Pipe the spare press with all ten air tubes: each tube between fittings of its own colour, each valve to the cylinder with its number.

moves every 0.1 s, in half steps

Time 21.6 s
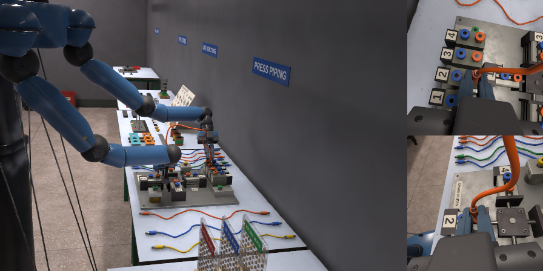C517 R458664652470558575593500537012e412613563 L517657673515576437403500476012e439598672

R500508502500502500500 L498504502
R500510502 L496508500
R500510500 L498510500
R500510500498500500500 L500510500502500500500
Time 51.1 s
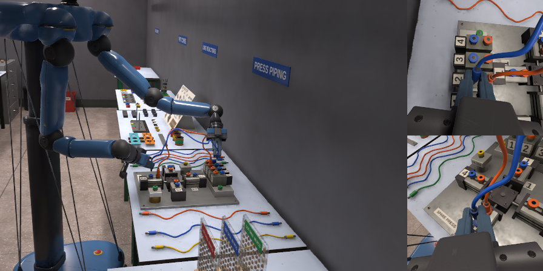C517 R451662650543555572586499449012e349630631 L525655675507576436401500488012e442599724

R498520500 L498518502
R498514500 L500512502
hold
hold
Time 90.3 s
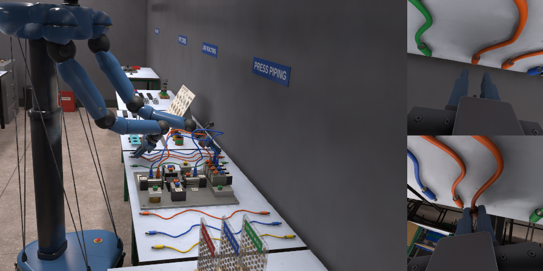C517 R418684739439577518521538410012e391619683 L533680768574565518477500597024e413617761

L500500500
L500500500
L504510500
L510520500500502498500
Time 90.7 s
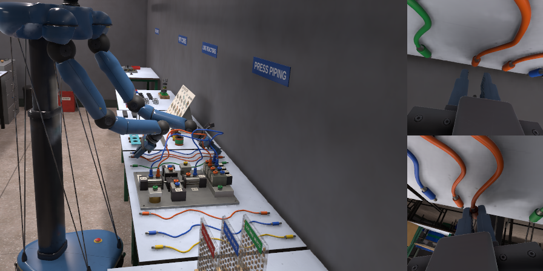C517 R418684739439577518521538410012e392619683 L534682768575564518477500597024e415617761

R500500500 L514524501
L514524503
L510520502
L506514500
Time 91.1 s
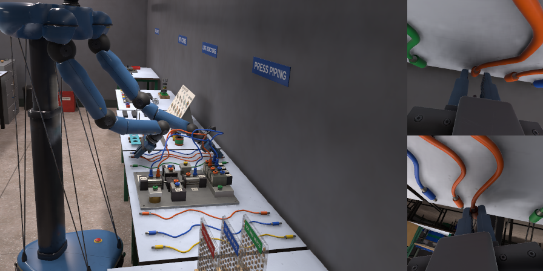C517 R418684739439577518521538410012e392619683 L536687769575564517478500597024e421612761

L504508500
L502506500
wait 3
L500500500500500500476
hold
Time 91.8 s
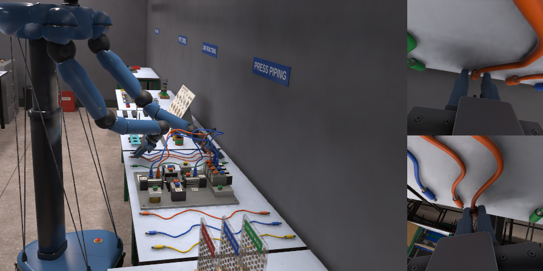C517 R418684739439577518521538410012e392619683 L537688769575564517478500597024e424609761

hold
hold
hold
hold
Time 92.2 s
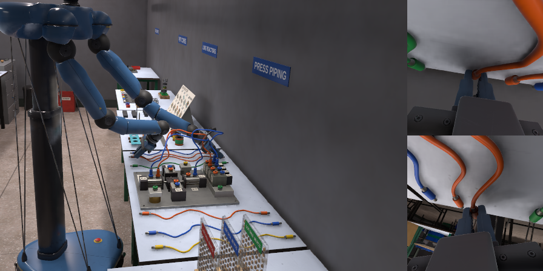C517 R418684739439577518521538410012e392619683 L537688769575564517477500597012e424609761

R504496498504498498500 L498488500496496500500
R512492495512498497500 L492468500490490500500
R525482485524496489500 L490452496476480499500
R539466474543490476500 L494442492456466498500
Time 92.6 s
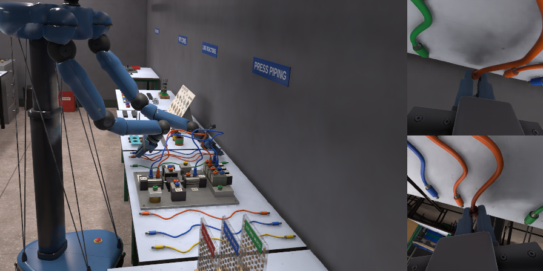C517 R422682738442578525525546415012e390620680 L536682769574566517469509595012e418614761

R542454464552486464500 L497440484442456499500
R534448457552484458500 L493440472434456503500
R522448445546484454500 L490438456432458505500
R511450430538488452500 L484438443432460509500
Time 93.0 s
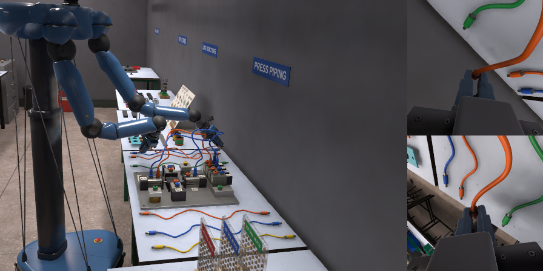C517 R429671728463579549551561440012e378627667 L534668762568573507441548565012e415616761

R506454414530498455500 L481444435435464513500
R506458400522508463500 L481454433443470516500
R509464394515514471500 L483464433453478514500
R513472390511520478500 L483472435461482514500
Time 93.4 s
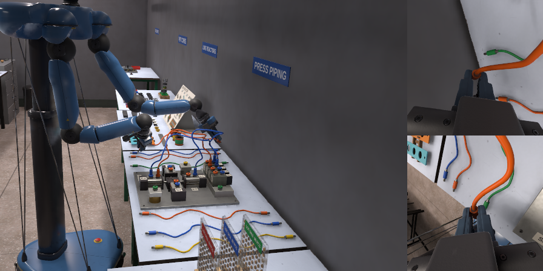C517 R431661706489577563566553447012e360631657 L530658748560579488424560524012e415616760

R515476389509524482500 L483478439467484515500
R517478387507526484500 L484482443469486515500
R517480387505526486500 L483482441471488515500
R519484385505524484500 L481482439471490515500
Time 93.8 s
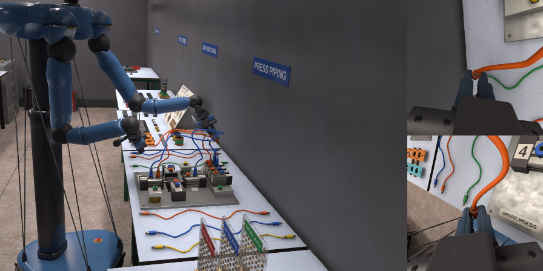C517 R434656681511573568562548438012e351631657 L526653734552582476416554501012e416615758

R525488385505522482500 L479484435471490517500
R531492385505518482500 L477484433473490519500
R545496390503512478500 L475482431473490519500
R561500397499504474500 L475480429471490521500
